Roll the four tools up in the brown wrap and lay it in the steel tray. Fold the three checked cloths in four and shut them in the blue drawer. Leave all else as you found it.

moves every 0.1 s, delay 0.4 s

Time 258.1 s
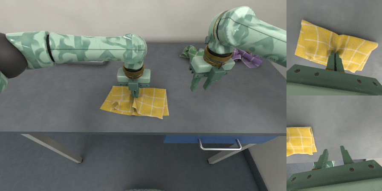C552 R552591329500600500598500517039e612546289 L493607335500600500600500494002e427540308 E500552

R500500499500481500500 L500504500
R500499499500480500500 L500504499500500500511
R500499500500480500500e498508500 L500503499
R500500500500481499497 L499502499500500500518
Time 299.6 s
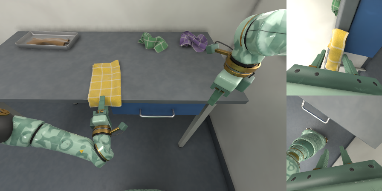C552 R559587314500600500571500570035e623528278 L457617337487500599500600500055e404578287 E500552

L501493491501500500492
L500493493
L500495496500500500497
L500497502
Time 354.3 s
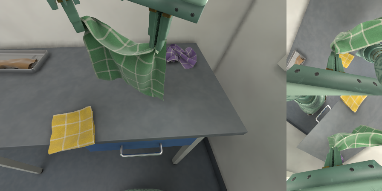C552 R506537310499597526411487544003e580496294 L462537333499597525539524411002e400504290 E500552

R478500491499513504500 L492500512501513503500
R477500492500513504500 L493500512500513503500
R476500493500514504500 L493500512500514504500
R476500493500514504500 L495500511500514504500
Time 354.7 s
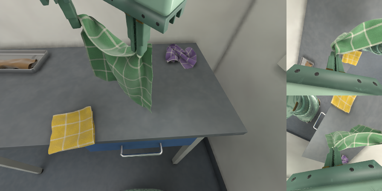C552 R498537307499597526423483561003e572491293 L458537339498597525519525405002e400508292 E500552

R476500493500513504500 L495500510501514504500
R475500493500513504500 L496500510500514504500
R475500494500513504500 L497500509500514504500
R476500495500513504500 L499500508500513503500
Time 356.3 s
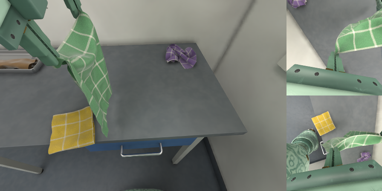C552 R459537300499597525492475596003e534484281 L455538353498597526442520421002e406518299 E500552

hold
hold
hold
hold
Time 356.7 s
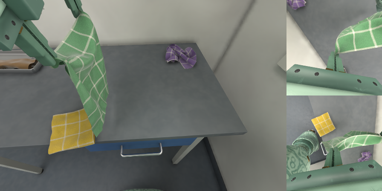C552 R459537300499597526493474596003e532485281 L455537353498597526441520422002e406518299 E500552

hold
hold
hold
hold
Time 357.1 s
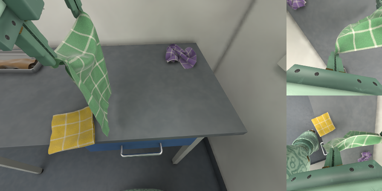C552 R459537300499597526493474596003e532485281 L455537353498597526441520422002e406518299 E500552

hold
hold
hold
hold
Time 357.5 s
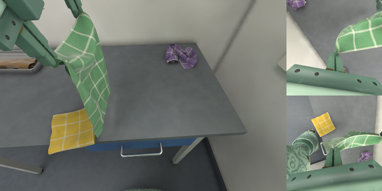C552 R459537300499597526493474596003e532485281 L455537353498597526441520422002e406518299 E500552

hold
hold
hold
hold
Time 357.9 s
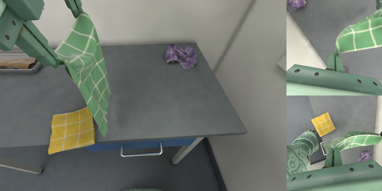C552 R459537300499597526493474596003e532485281 L455537353498597526441520422002e406518299 E500552

hold
hold
hold
hold
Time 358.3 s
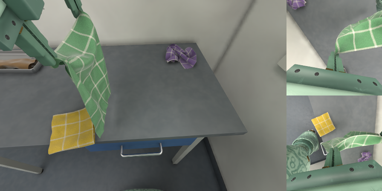C552 R459537300499597526493474596003e532485281 L455537353498597526441520422002e406518299 E500552

hold
hold
R508509500499500500500 L508509499498500500500
R516519500497500500500 L516519499497500500500
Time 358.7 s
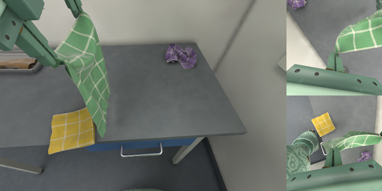C552 R459537300499597526493474596003e532485281 L455537353498597526441520422002e406518299 E500552

R524523501496500500500 L524524501496500500500
R527523502496500500500 L526523502496501500500
R528522501496500500500 L528521501497501499500
R528521500496500500500 L528521500497500499500
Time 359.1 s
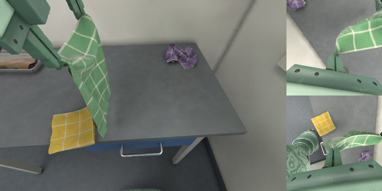C552 R461540300499597525493475597003e534485283 L458540353498597524441519421002e407519300 E500552

R528521501496500499500 L528521500497500499500
R528522502496500499500 L528521501497500500500
R527522501496500499500 L528522501496500500500
R527522501496500499500 L527522501496500500500
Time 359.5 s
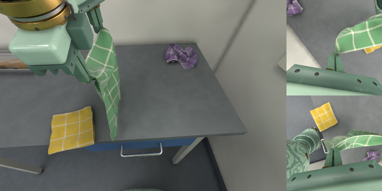C552 R472550301498598519493481598003e544488289 L468549353499598519441515421002e414523303 E500552

R526524501496500499500 L526523501497501499500
R525524501496500500500 L525524501497500499500e523518505
R525525501496501500500 L524525500497500500500e524518504
R525525501496501499500 L525524500497500500500
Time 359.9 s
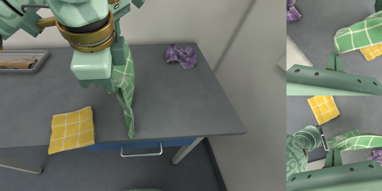C552 R483559301499599514493486599003e555492294 L480559354499599513441510420002e423527307 E500552

R524525500497500499500 L525524500497500500500
R524525500497500499500 L524525501497500499500
R524525501496500500500 L524525501497500499500
R524526501496500500500 L524525501497500499500
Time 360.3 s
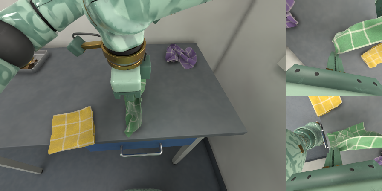C552 R494569302499600508494492599003e565498298 L490569354499600508441506420002e433534309 E500552

R524526501497500499500 L523525500497500500500
R523525501498500499500 L523525500498501500500
R520523501 L521523501
R519521501 L519520501
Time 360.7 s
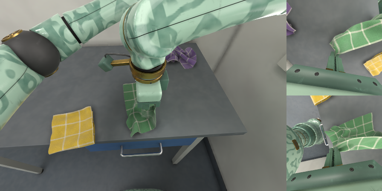C552 R504580302499600503493497600003e574506301 L500580355500600503441502419002e444540309 E500552

R517519501 L516517501
R513515500 L513514501
R508508500 L508509500
hold
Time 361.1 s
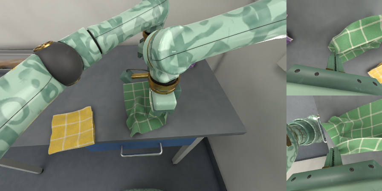C552 R513591303500600500493500600003e582514302 L509591355500600500441500420002e456544307 E500552

R500500499
hold
hold
hold
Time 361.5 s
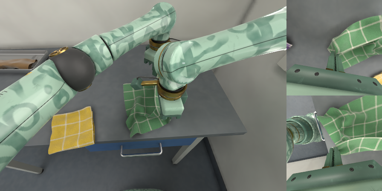C552 R518596303500600500493500600003e587518302 L514596356500600500441500420002e462547305 E500552

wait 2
B498497500
B492490500
R501499499 L501499499 B485481500
B479474500
B477471500
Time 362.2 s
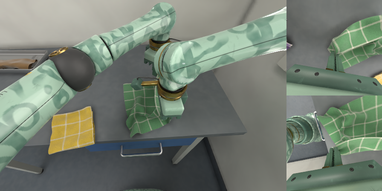C552 R518596303500600500493500600003e587518302 L514596356500600500441500419002e462547305 E500552

B478472500
B482477501
B490487501
hold
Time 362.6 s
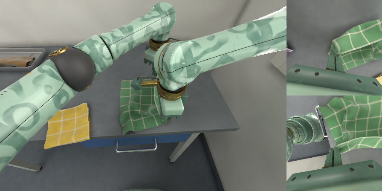C552 R518596303500600500493500600003e587518302 L514596356500600500441500420002e463547305 E500552

hold
hold
hold
hold
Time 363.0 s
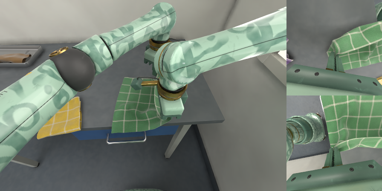C552 R517596303500600501493499600003e586518303 L514596356499600501441500419002e462547306 E500552

hold
hold
hold
hold
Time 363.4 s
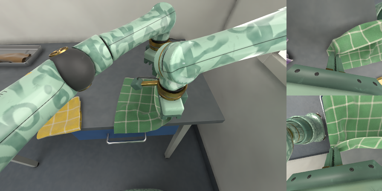C552 R518596303500600500493500600003e587518302 L514596356500600500441500419002e462547305 E500552

hold
R498499500 L499499500
R490494503500501500500 L493494503500501500500
R481490506500503500500 L486490506500503500500
R473490507500503500500 L479490506500503500500
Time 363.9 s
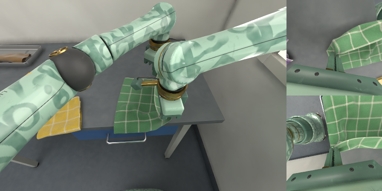C552 R518596303500600500493500600003e587518302 L514596356500600500441500419002e462547305 E500552

R469494505500503500500 L475494505500503500500
R468499503500503500500 L474499504499503500500
R468504502500504501500 L474505502499504500500
R468508501500504501500 L474509500499504500500
